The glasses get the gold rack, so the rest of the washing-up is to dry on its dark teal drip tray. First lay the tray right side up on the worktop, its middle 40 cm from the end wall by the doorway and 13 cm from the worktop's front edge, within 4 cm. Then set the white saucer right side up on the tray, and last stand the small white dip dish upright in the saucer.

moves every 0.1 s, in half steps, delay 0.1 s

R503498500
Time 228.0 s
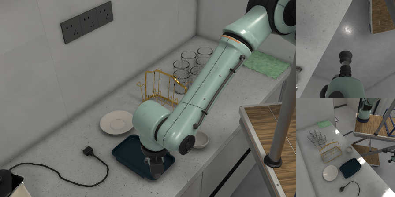C539 R495683390500600500600500508040e567585427

R500504510
R496514527
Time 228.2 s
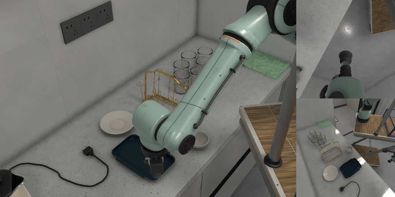C539 R495683390500600500600500508040e567585427

R491526549
R488536570
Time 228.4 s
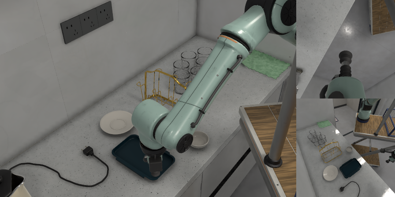C539 R494685394500600500600500508040e567585428

R486542578
R486544581
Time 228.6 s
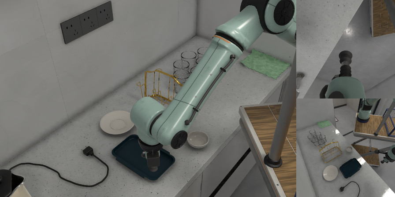C539 R492690403500600500600500508040e565586432

R485544583
R484544584
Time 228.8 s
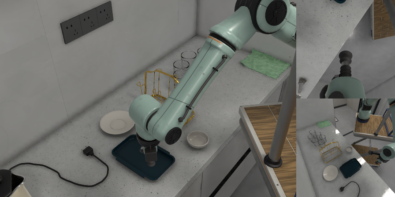C539 R491695412500600500600500508040e563588436

R484544584
R485544583
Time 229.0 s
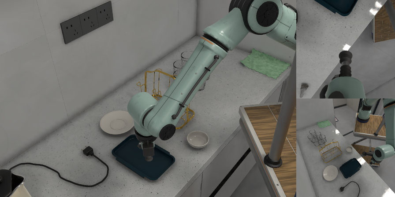C539 R489700422500600500600500507040e560590440

R483546582
R483546582e477534548
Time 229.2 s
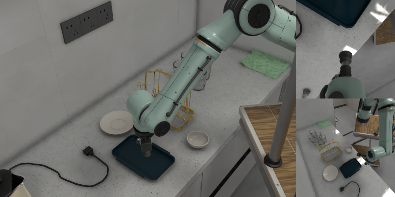C539 R487705431500600500600500508040e558593444

R485548580e477536548
R487552577e478540544
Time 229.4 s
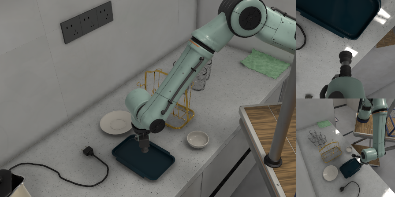C539 R485711440500600500600500507040e555597450

R488556570
R489562565
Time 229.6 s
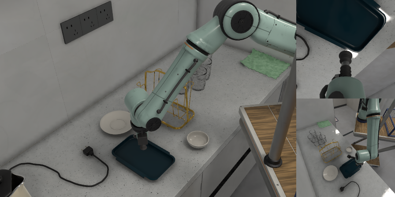C539 R483717449500600500600500508040e552601455

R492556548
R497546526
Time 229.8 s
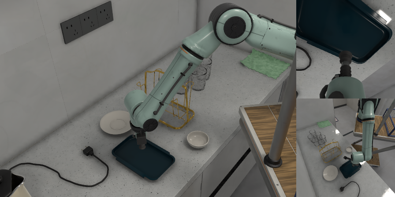C539 R482724456501600500600499507040e550607459

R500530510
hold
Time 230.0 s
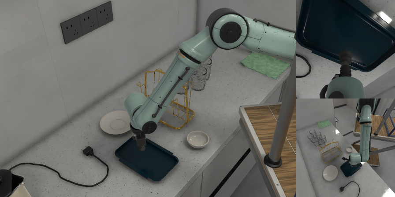C539 R481729458500600500600500508040e548611460

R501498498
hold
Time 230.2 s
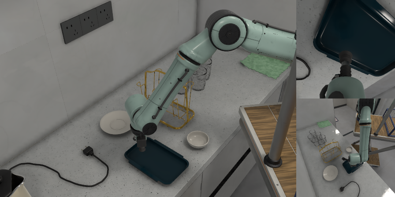C539 R481730458500600500600500508040e548613460

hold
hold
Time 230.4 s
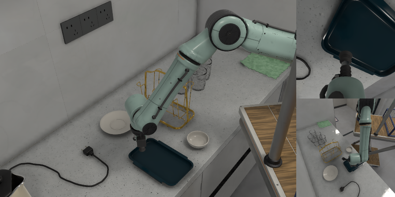C539 R481730458500600500600500508040e548613460

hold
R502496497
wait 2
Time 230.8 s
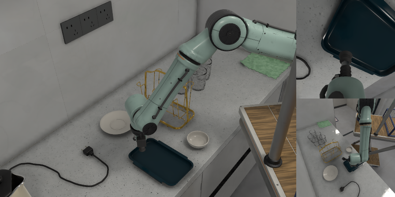C539 R481729458500600500600500508040e548612460

R507498498
R522502492
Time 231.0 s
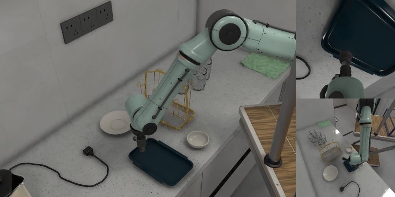C539 R482729458500600500600500508040e548612460

R540508486
R551512482
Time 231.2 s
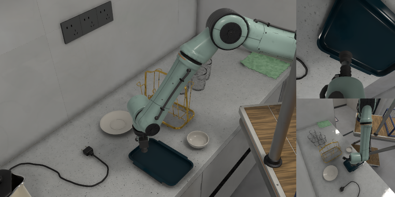C539 R484730456500600500600500508040e548611459

R555516483
R552522483
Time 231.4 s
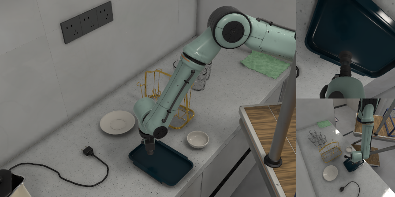C539 R490732455500600500600500508040e549609457

R547530486
R529536490
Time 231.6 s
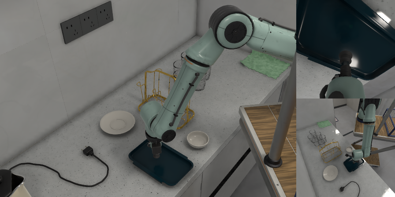C539 R496735453500600500600500508040e550607455

R512536494500500500460
R504526498
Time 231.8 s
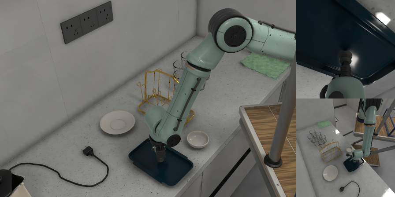C539 R498739452500600500600500508040e549609453

R501516498
hold
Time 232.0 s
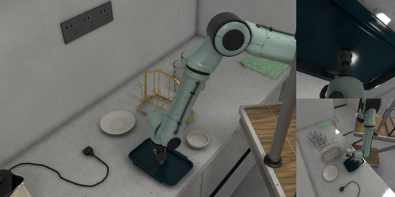C539 R498742452500600500600500508000e548612452

hold
hold
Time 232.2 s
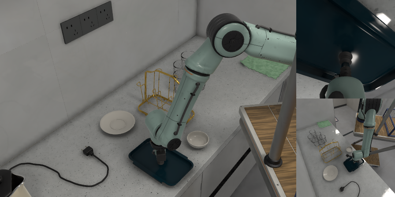C539 R498743452500600500600500508000e548612452

hold
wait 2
R500500500
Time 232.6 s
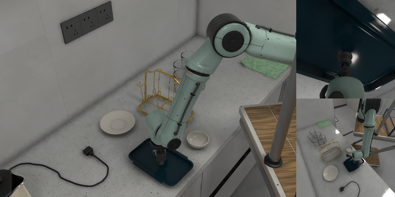C539 R498743452500600500600500508000e548612452

hold
hold
R500480500
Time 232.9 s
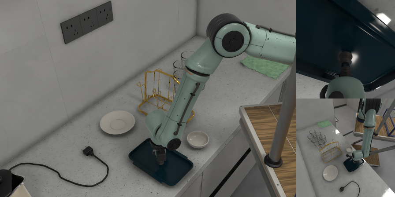C539 R498743452500600500600500508000e548612452

R504458501
R517434504500494500500e525440517
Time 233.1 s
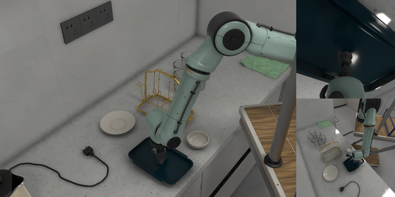C539 R498740452500600500600500508000e548611452

R531416509500488500500
R543410517500478500500
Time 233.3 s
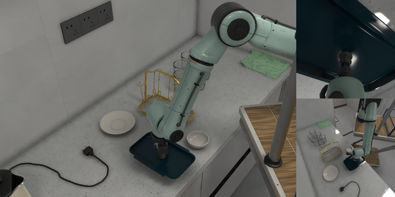C539 R500732453500600500599500511000e551605454

R552412518501470498500
R555414524501468498500
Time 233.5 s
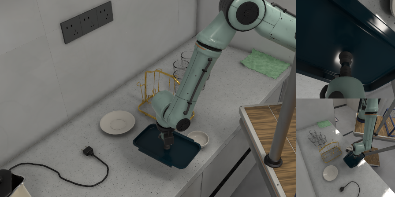C539 R506722455499600500598501520000e556595456

R557414528500468500500
R559418532498466499500
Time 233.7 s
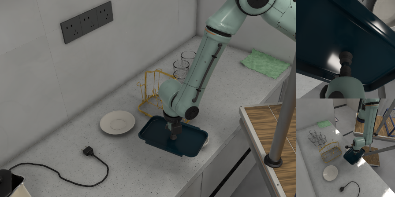C539 R512713458499600500595501532000e562586459

R561422536500466497500
R563428543501468498500
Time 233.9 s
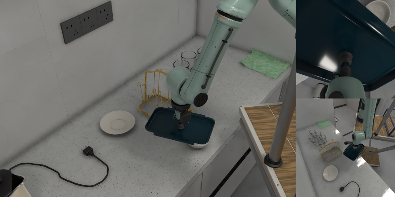C539 R518704462500600500589501545000e569577463

R565434550500468500500
R567444557500466500500
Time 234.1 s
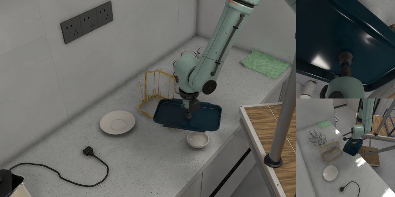C539 R526696466499600500583500555000e577570467

R570456563501466498500e572460547
R572466567501468498500
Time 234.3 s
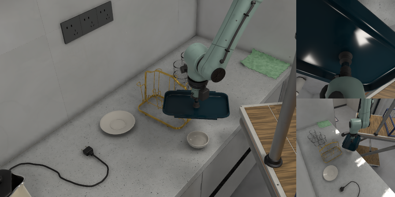C539 R533690473499600500575501566000e586564472

R575474570498468499500
R575482570498468499500
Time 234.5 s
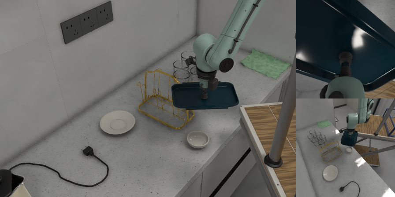C539 R541687481499600500566500575000e594560477

R573492572501468498500
R571500575501468498500
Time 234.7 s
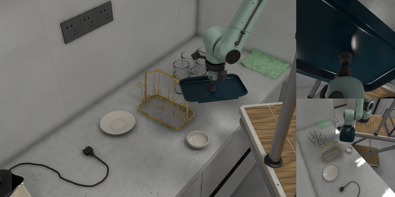C539 R550685489500600499556501583000e601558481

R570508576500466500500
R567520577500466500500
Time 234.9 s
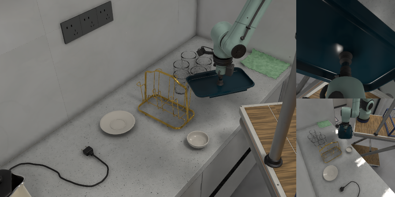C539 R558686498500600500546500589000e606556484

R560530576502468501500
R552542575502468501500
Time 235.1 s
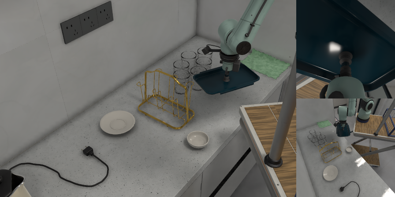C539 R565689506500600499533501594000e609557489

R548552574501468498500
R541560574501468498500
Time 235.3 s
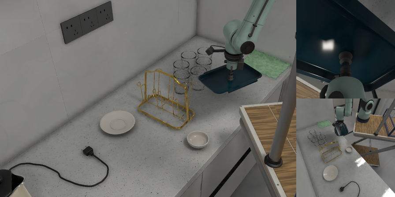C539 R570694515500600500521501598000e610559495

R534564573500466500500
R528566574502466501500
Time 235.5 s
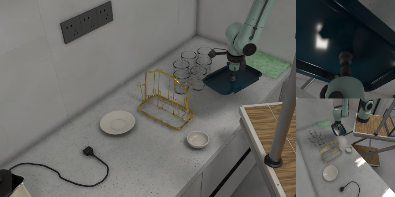C539 R575701523500600499509501600000e608563502

R525566574502470501500
R523568570502482501500
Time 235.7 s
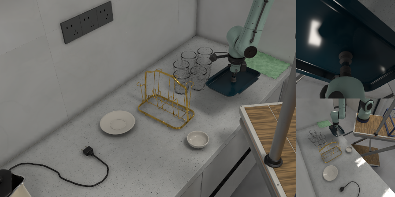C539 R578709531500600499496501600000e606569510

R520572567502494501500
R517574562
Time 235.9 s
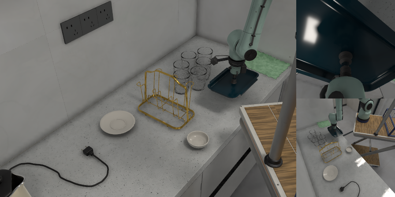C539 R580717539500600499490501600000e603575516

R515574555501500498500
R508564537
